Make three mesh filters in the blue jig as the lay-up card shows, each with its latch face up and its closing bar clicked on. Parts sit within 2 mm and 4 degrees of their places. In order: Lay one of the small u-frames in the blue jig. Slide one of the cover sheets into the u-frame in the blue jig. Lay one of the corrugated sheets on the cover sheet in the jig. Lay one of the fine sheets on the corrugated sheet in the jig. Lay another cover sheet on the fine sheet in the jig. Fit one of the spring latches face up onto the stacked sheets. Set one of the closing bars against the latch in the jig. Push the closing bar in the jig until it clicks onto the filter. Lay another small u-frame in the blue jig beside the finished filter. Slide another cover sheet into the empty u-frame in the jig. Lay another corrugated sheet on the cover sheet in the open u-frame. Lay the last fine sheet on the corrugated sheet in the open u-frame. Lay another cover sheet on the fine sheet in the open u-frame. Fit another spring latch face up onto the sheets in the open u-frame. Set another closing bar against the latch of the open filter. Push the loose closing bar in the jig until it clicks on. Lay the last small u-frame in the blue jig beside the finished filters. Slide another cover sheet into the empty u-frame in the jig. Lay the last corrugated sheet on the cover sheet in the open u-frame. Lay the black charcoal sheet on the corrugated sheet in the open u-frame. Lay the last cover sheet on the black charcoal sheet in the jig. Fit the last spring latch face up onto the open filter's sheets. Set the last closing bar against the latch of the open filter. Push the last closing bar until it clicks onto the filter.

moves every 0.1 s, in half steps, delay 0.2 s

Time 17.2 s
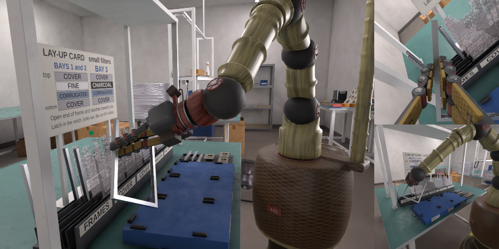C510 R466540395419550531558561554008e575445443

R567496542437536487500
R565498540440538485500
R559506539443544486500
R551516536450550485500
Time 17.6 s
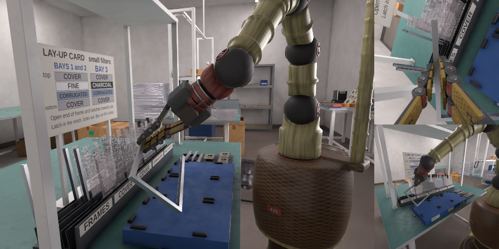C510 R478539402429566525570570513008e584436457

R542528532456554485500
R534534531460558484500
R528540530466560483500
R524544528470562482500
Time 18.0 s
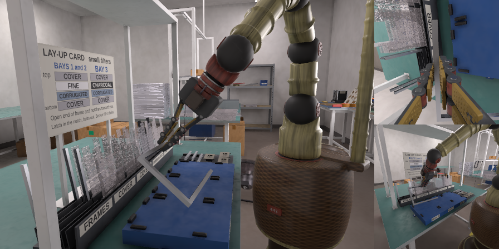C510 R488543409444580521571560463008e587433462

R522548528473564480500
R523548526473562480500
R523546526473562480500
R523544526472562482500
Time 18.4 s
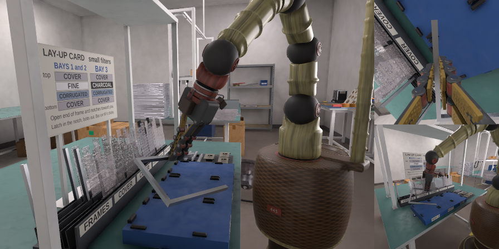C510 R494555414468592523548536420008e581436462

R521544525472562482500
R521546525472560482500
R519542523474554482500
R517540521478548485500
